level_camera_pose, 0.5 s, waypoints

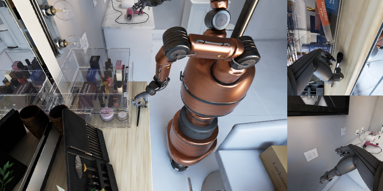R -46 427 1149, -72 62 -33, -44 -4 90, 81, tips 13 -10 103, 18 89 104, 3 90 105, -11 90 102. L -19 771 609, -8 87 -49, 99 3 -10, 12, tips 14 -22 91, 14 -57 91, 5 -36 63, -9 -34 55. Camera 779, 0 74 68, 100 -1 0
R488607537428562467456496590081t500500500i500500500m500500500r500500500 L495693402492587451599503490012t500500500i500500500m500500500r500500500

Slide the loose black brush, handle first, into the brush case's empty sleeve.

L495695400495586450599500490012t500501500
